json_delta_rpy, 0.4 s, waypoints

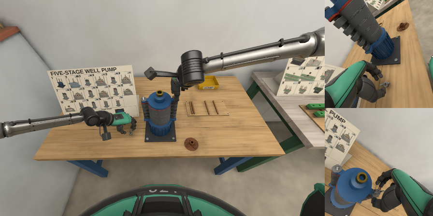R 451 -54 265, 0 0 -100, 100 1 0, 36, tips 15 21 124, 24 72 125, 6 73 125, -10 40 66, -22 39 59. L 407 178 52, -1 0 -100, -58 81 0, 28, tips 15 -25 125, 24 -68 125, 6 -68 125, -10 -40 66, -22 -39 60. Base. Head 0 49. Camera 96 0 624, 63 0 -78, 0 -100 0

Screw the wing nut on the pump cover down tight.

{"right": {"position": {"x": 1.0, "y": -0.8, "z": -0.6}, "rotation": {"roll": 0.0, "pitch": 0.1, "yaw": 1.0}, "grip": 0.37, "thumb": {"thumb_x": -0.1, "thumb_y": 0.0, "thumb_z": -0.1}, "middle": {"middle_x": 0.0, "middle_y": -1.0, "middle_z": 0.0}, "ring": {"ring_x": 0.0, "ring_y": 0.0, "ring_z": 0.2}, "little": {"little_x": 0.8, "little_y": 0.6, "little_z": 0.2}}, "left": {"position": {"x": 0.6, "y": 0.1, "z": -0.5}, "grip": 0.28, "thumb": {"thumb_x": 0.1, "thumb_y": 0.0, "thumb_z": 0.0}, "index": {"index_x": 0.2, "index_y": 0.5, "index_z": 0.0}, "ring": {"ring_x": -0.1, "ring_y": -0.8, "ring_z": -0.4}, "little": {"little_x": 0.1, "little_y": 0.0, "little_z": 0.1}}, "base": {"forward": 0.1, "left": 0.0, "turn_left": 0.0}}
